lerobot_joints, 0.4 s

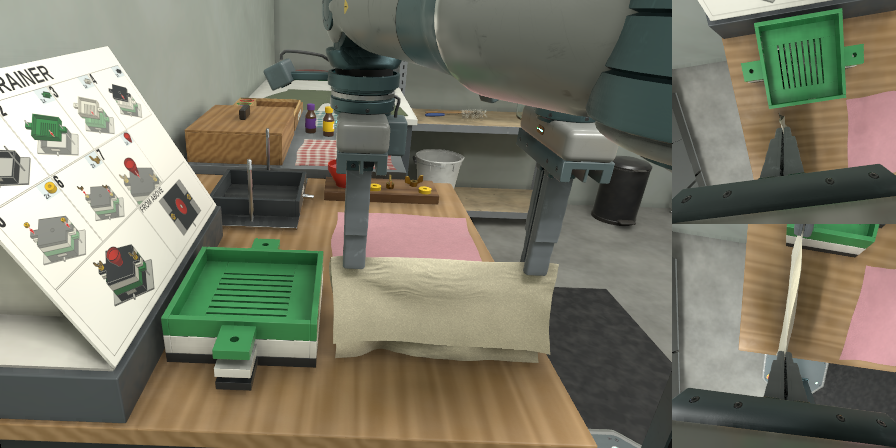R joints 87 -5 -87 114 88 -94 119, 365 141 139, 0 0 -100, -1 -100 0, 2. L joints 92 34 -92 109 91 -89 74, 571 142 140, 0 0 -100, -1 -100 0, 2. Torso joints 681. Base. Camera 593 637 406, 0 -91 -42, -100 -1 3
{"right_j1.pos": 86.8, "right_j2.pos": -4.9, "right_j3.pos": -86.9, "right_j4.pos": 114.2, "right_j5.pos": 88.2, "right_j6.pos": -94.4, "right_j7.pos": 119.2, "right_grip.pos": 1, "left_j1.pos": 91.8, "left_j2.pos": 34.4, "left_j3.pos": -91.7, "left_j4.pos": 108.5, "left_j5.pos": 90.8, "left_j6.pos": -88.9, "left_j7.pos": 73.7, "left_grip.pos": 1, "t1.pos": 681.5, "forward.pos": 0.0, "left.pos": 0.0, "turn_left.pos": 0.0}

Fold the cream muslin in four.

{"right_j1.pos": 81.6, "right_j2.pos": 2.4, "right_j3.pos": -92.9, "right_j4.pos": 121.4, "right_j5.pos": 81.0, "right_j6.pos": -91.7, "right_j7.pos": 119.4, "right_grip.pos": 0, "left_j1.pos": 86.3, "left_j2.pos": 27.3, "left_j3.pos": -94.2, "left_j4.pos": 105.3, "left_j5.pos": 84.8, "left_j6.pos": -85.2, "left_j7.pos": 78.0, "left_grip.pos": 0, "t1.pos": 691.5, "forward.pos": 0.0, "left.pos": 0.1, "turn_left.pos": 0.0}
